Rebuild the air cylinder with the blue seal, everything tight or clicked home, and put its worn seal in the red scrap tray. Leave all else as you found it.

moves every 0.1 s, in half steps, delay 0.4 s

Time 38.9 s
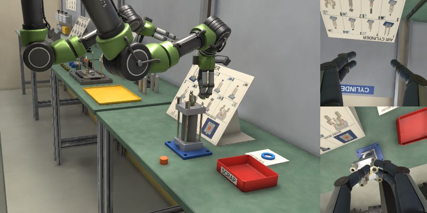C518 R542590567500600500519500402007t500486645i512510646m488509646e479550497 L511554638583540540457499590080t500549646i512452647m488452647e398562568

R495580428
R485600452
R478612470
R478616479
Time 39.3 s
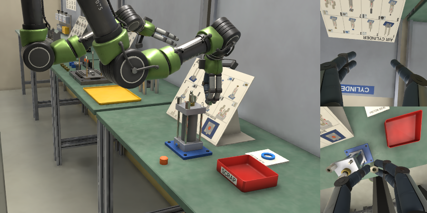C518 R545591550500600501525500403007t500486645i512510646m488509646e478553489 L511554637583540540457499590080t500549646i512452647m488452647e398562568

R477616482
R477616482
R480614485
R484610488
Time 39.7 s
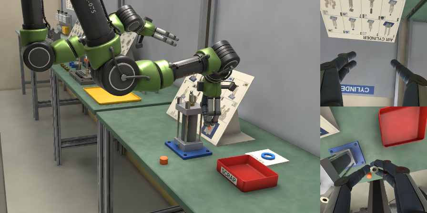C518 R543609541500600500527501404007t500486645i512510646m488509646e473556483 L511554637583540540457499590080t500549646i512452647m488452647e398562568

R490594491t500507498i500492497m500496499
R496574495
R499542498
hold
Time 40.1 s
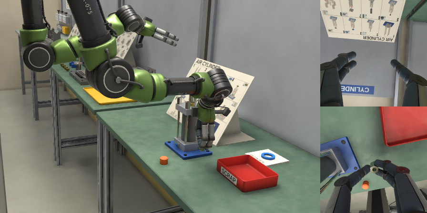C518 R540629539499600500527500404007t500486645i512510646m488509646e470557481 L511554637583540540457499590080t500549646i512452647m488452647e398562568

R497502499
hold
hold
Rt500505498i500494497m500497499
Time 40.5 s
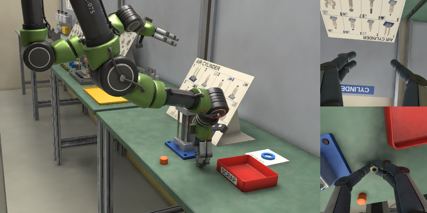C518 R539641538500600500527500404007t500486645i512510646m488509646e472557482 L511554638583540540457499590080t500549646i512452647m488452647e398562568

Rt500502499i500498499m500499499
Rt500499500i500501500m500501500
Rt500498500i500502500m500502500
Rt500497500i500503500m500504500
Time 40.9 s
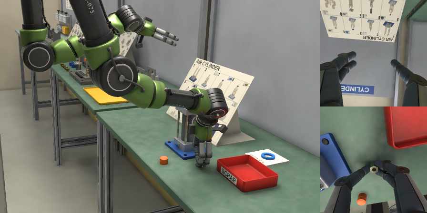C518 R539641538500600500527500404007t500486645i512510646m488509646e472557482 L511554637583540540457499590080t500549646i512452647m488452647e398562568

Rt500496500i500505500m500505500
Rt500493500i500510500m500511500
Rt500496500m500509501
Ri500505500m500506501
hold
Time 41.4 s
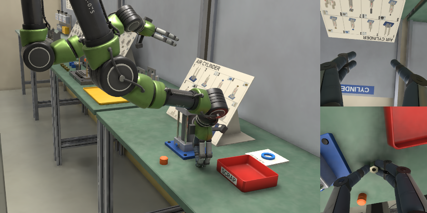C518 R539642538500600500527500404012t500483645i512512646m488511646e472557482 L511554638583540540457499590080t500549646i512452647m488452647e398562568

hold
hold
R500494500
R497474499
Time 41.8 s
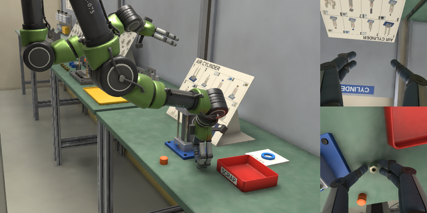C518 R539642538500600500527500404026t500478645i512521646m488521647e472557482 L511554638583540540457499590080t500549646i512452647m488452647e398562568

R497448499
R497416499
R500392500
R499378498
R499374498
R497372499
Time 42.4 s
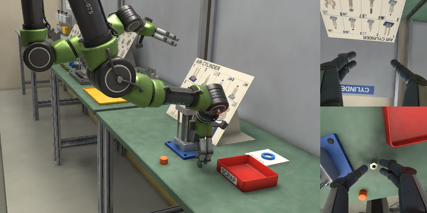C518 R539636538500600500527500404026t500478645i512521646m488521647e470557482 L511554638583540540457499590080t500549646i512452647m488452647e398562568

R498372501
R494372507498498501500
R488378518498496501500
R475402548500492500500
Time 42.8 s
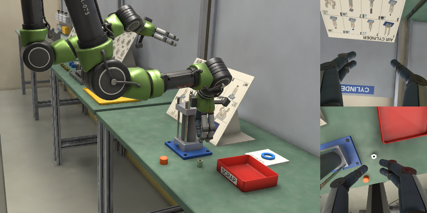C518 R539616538500600501527500404026t500478645i512521646m488521647e467558480 L511554637583540540457499590080t500549646i512452647m488452647e398562568

R464430577500488500500
R453464597500484500500
R451488602498482501500
R456516585501486502500
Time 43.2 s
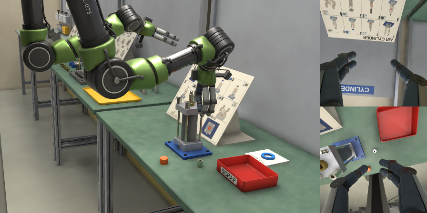C518 R538594540501600500528500404026t500478645i512521646m488521647e469558481 L511554637583540540457499590080t500549646i512452647m488452647e398562568

R468534562501490502500
R481550532
R492552512
R498538501
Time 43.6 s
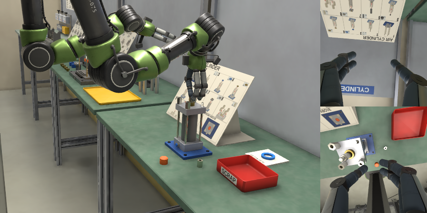C518 R531588556501600499537499407026t500478645i512521646m488521647e471556488 L511554638583540540457499590080t500549646i512452647m488452647e398562568

R498520496
hold
hold
hold
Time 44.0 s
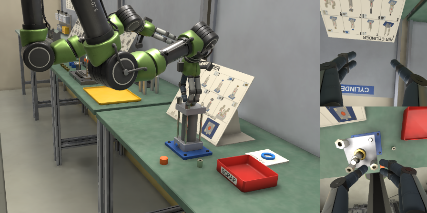C518 R528596563500600499540500408026t500478645i512521646m488521647e471555491 L511554638583540540457499590080t500549646i512452647m488452647e398562568

hold
hold
R524498494m500499500
R540498487t500509497i500494498m500493498
R505498472t500503500i500497500m500497500
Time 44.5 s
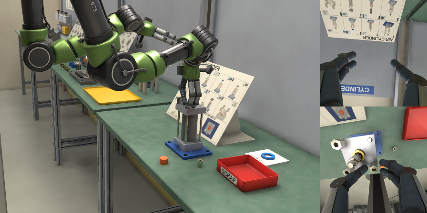C518 R528598562500600500540500408026t500478645i512521646m488521647e470555490 L511554638583540540457499590080t500549646i512452647m488452647e398562568

R451500469t500508498i500495499m500494498
R439502509t500518492i500488496m500487495
R464502547t500534483i500479491m500479490
R526496534t500527485i500483492m500483492
R558496492502498499500t500510496i500479492m500492497
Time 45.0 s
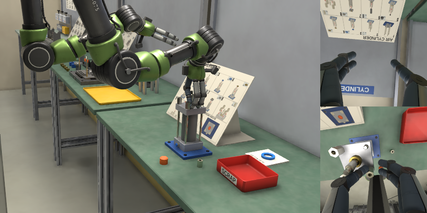C518 R532598561500600500540500408020t500480645i512518645m488517646e472555491 L511554638583540540457499590080t500549646i512452647m488452647e398562568

R528498459t500499503i500480494m500500502
R484498454t500502501i500490497m500508505
R471506498t500502500i500501501m500518509
R485508540t500502499i500504501m500516507
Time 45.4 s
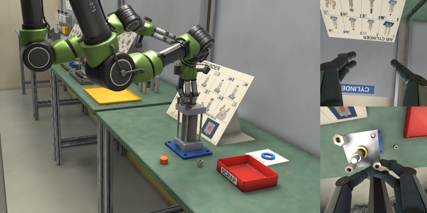C518 R526598564500600499540500408000t500496638i512522646m488503640e470555491 L510553637583540540457499590080t500549646i512452647m488452647e398562567

R529500531t500499501i500502501m500510504
R552496490i500499500
R516494458t500495502i500499500m500505501
R462500458
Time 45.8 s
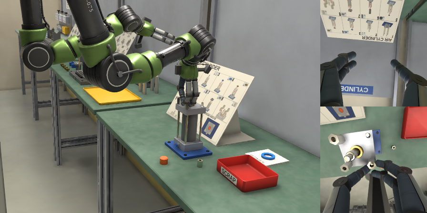C518 R526598561500600500540500409006t500486644i512513645m488504642e468557488 L510554639583540540457500590080t500549646i512452647m488452647e398562568

R443502505m500502501
R470502546
R527496536t500503499m500499500
R559498490
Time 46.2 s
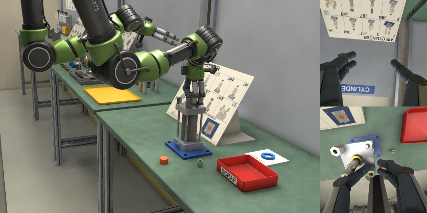C518 R532597561500600501540500408019t500481646i512517646m488515646e472555491 L510553637583540540457499590080t500549646i512452647m488452647e398562567

R523500453i500492498
R465500454i500497499
R443500505i500499500
R465502546t500507499
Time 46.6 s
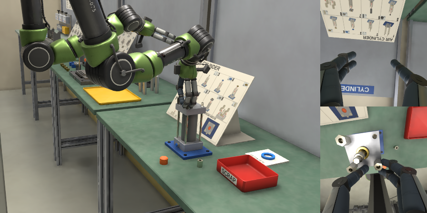C518 R526598565500600500540500408023t500481646i512524648m488518647e470555491 L510553637583540540457499590080t500549646i512452647m488452647e398562568

R524496535
R557498490t500501500
R523500453i500492498
R467500454i500497500
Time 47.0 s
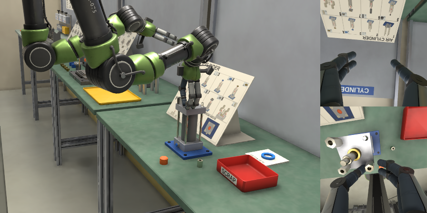C518 R526598560500600500540500408022t500478646i512517646m488517647e468557488 L511554638583540540457499590080t500549646i512452647m488452647e398562568

R445502504i500499500
R468502547t500506498
R524496535t500505499
R557498490t500501500
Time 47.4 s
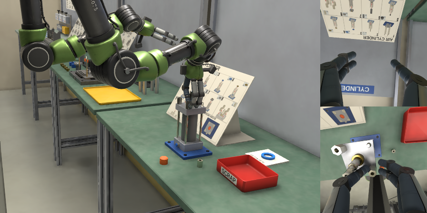C518 R531597562500600500540500408020t500481646i512518647m488518647e472555491 L510554637583540540457499590080t500549646i512452647m488452647e398562568

R523500453i500492498
R467500454i500498499
R446500502
R468502547t500506498
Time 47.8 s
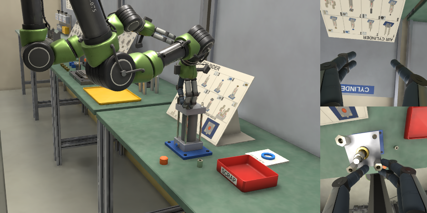C518 R526598565500600500540500408022t500481645i512524648m488518647e470555491 L510553637583540540457499590080t500549646i512452647m488452647e398562567

R525496537t500505499
R557498490t500501500
R523500453i500493499
R467500454
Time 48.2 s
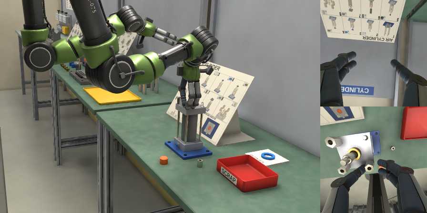C518 R526598560500600500540500408022t500478647i512517646m488517647e468557488 L511554638583540540457499590080t500549646i512452647m488452647e398562568

R445502504i500499500
R467502545t500506498
R524496535t500505499
R557496490t500501499
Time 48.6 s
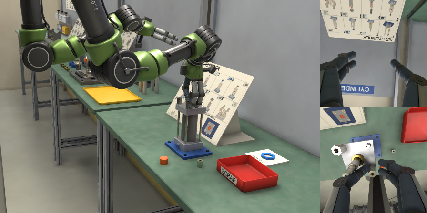C518 R531598562500600500540500408020t500481646i512518647m488518647e472555491 L510554637583540540457499590080t500549646i512452647m488452647e398562568

R524500455i500493498
R467500454t500499500
R444502503i500499500
R464502547t500506499
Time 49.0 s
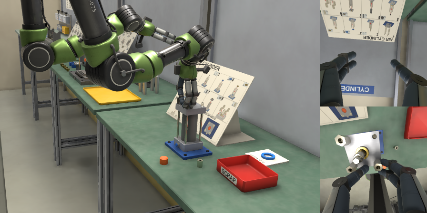C518 R526598565500600500540500408022t500481646i512524648m488518647e470555491 L510553637583540540457499590080t500549646i512452647m488452647e398562567

R500496539
R517498499
R518500477i500490498
Ri500492498
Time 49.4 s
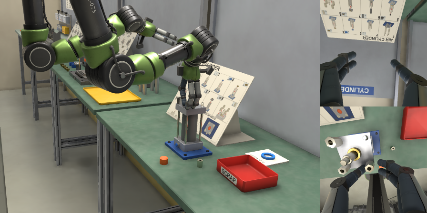C518 R526598560500600500540500408022t500478646i512517646m488517647e468557488 L511554638583540540457499590080t500549646i512452647m488452647e398562568

Ri500498499
hold
Ri500501500
Rt500499500
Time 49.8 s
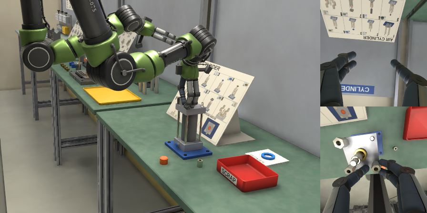C518 R527598563500600500540500408019t500482645i512519647m488517647e470555490 L510554637583540540457499590080t500549646i512452647m488452647e398562568

hold
R514500496
R539500494500502500500
R525500482t500501500
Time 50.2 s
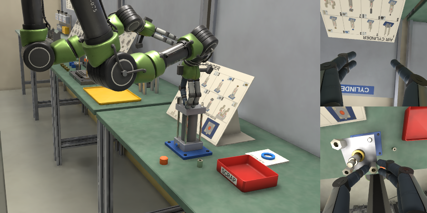C518 R528598562500600500540500409018t500482645i512517646m488517647e470556490 L511554638583540540457499590080t500549646i512452647m488452647e398562568

R474498466
R439498485
R447500534t500506499
R497498547t500509498
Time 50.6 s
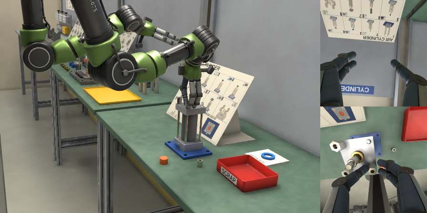C518 R530598562500600500540500408021t500480646i512517646m488517647e471555491 L511554638583540540457499590080t500549646i512452647m488452647e398562568

R552498514t500503499
R548500470t500500499
R492500447t500499500
R448500475
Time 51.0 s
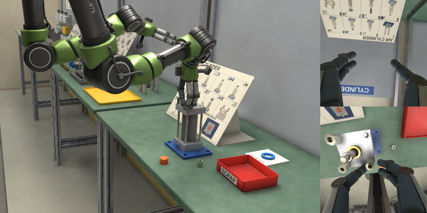C518 R525598561500600500539500408020t500480646i512517646m488517647e468557488 L511554638583540540457499590080t500549646i512452647m488452647e398562568

R447500530
R494498546t500507499
R549496513
R548500470t500501500
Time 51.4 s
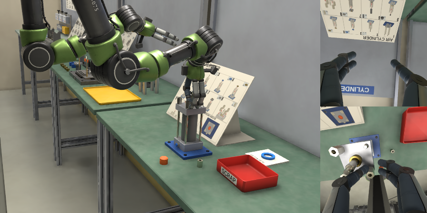C518 R531598561501600501539501408022t500478646i512518647m488518647e471555490 L511554638583540540457499590080t500549646i512452647m488452647e398562568

R492500447t500499500
R448502477t500499500
R447502530
R494498546t500507498
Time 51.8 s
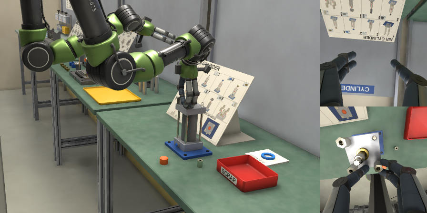C518 R528598564500600500540500408021t500482646i512521647m488518647e471555491 L510553637583540540457499590080t500549646i512452647m488452647e398562567

R549496513t500503499
R545498469t500501500
R492500447
R448500475
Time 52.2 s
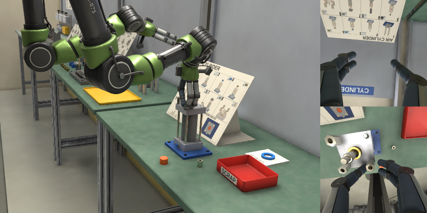C518 R526598561500600500539500408021t500479646i512518647m488517647e468557488 L511554638583540540457499590080t500549646i512452647m488452647e398562568

R450502531t500504499
R497498547t500507498
R549496513
R545498469t500501500
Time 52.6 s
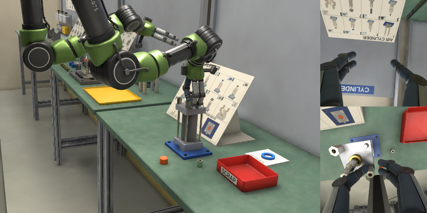C518 R531597561501600501539501408023t500478647i512518647m488518647e471555490 L511554638583540540457499590080t500549646i512452647m488452647e398562568

R492500447
R450502476t500499500
R450502531
R496498545t500507498
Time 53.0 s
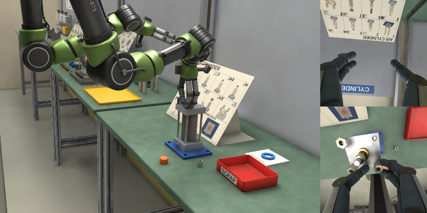C518 R528598564500600500540500408021t500482645i512521647m488518647e471555492 L510553637583540540457499590080t500549646i512452647m488452647e398562567

R549496513t500502500
R545500469
R492500447
R448500475
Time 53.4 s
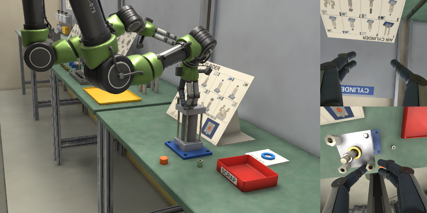C518 R526598561500600500539500408021t500480646i512518647m488517647e468557488 L511554638583540540457499590080t500549646i512452647m488452647e398562568

R447502530
R493498544t500508498
R549496513t500502499
R547498468
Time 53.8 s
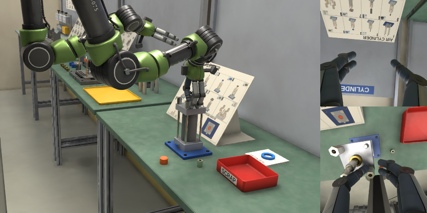C518 R531598561501600501539501408023t500478647i512518647m488518647e471555490 L511554638583540540457499590080t500549646i512452647m488452647e398562568

R492500447
R450502476
R450502531
R481498547t500508498
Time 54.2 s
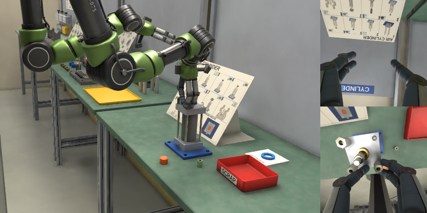C518 R527598564500600500540500408021t500482646i512521647m488518647e471555491 L510553637583540540457499590080t500549646i512452647m488452647e398562567

R510496518t500502500
R519498483
Ri500491498
R506500489i500496499
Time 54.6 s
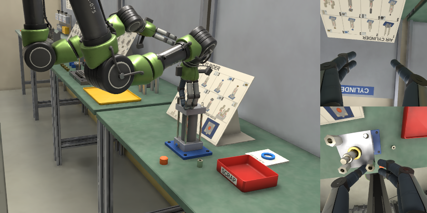C518 R526598561500600500539500408021t500480646i512518647m488517647e468557488 L511554638583540540457499590080t500549646i512452647m488452647e398562568

Ri500499500
hold
hold
Ri500501500
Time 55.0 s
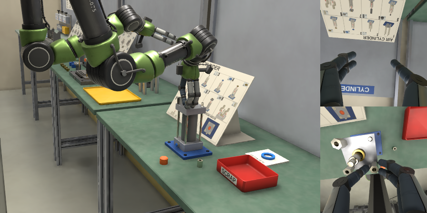C518 R528598562500600500540500408019t500482646i512518647m488517647e470556490 L511554637583540540457499590080t500549646i512452647m488452647e398562568

R503498497
R526498495t500500499
R539498489
R502498475
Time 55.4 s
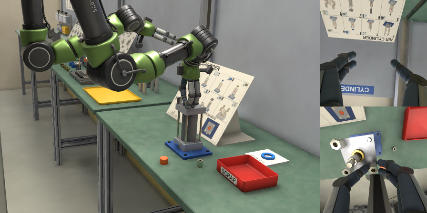C518 R528598562500600500540500408019t500481646i512517647m488517647e470556490 L511554638583540540457499590080t500549646i512452647m488452647e398562568

R451498469500498500500
R440498509t500504499
R464500547t500509498
R525494537500500500500
